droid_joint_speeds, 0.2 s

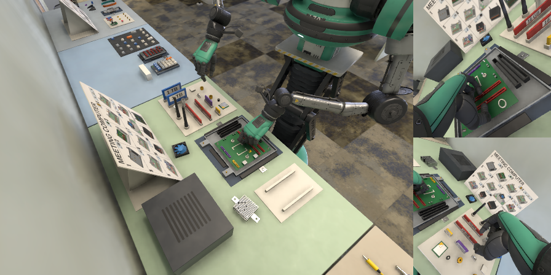R joints 0 100 -22 142 40 -47 68, 350 -261 164, 0 1 -100, 99 10 0, 15, tips 15 26 124, 16 68 125, 6 44 75, -10 41 66, -21 39 60. L joints 11 22 -49 110 -2 -70 41, 389 18 8, 0 1 -100, -97 24 0, 13, tips 19 -27 108, 19 -66 109, 6 -45 63, -10 -43 56, -22 -42 51. Torso joints 382. Base. Camera 846 295 703, -39 -47 -79, -72 69 -5

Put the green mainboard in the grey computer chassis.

[-0.01, -0.02, 0.01, -0.01, 0.01, -0.01, -0.02, 0.84, 0.000, 0.000, 0.000, 0.000, 0.000, 0.000, 0.000, 0.000, 0.000, 0.000, 0.000, 0.000, 0.000, 0.000, 0.000, 0.00, -0.01, 0.00, -0.02, 0.00, 0.00, 0.00, 1.00, -0.001, 0.025, 0.024, -0.004, -0.025, 0.022, 0.000, 0.000, 0.000, 0.000, 0.000, 0.000, 0.000, 0.000, 0.000, 0.000, 0.000, 0.000, 0.00]
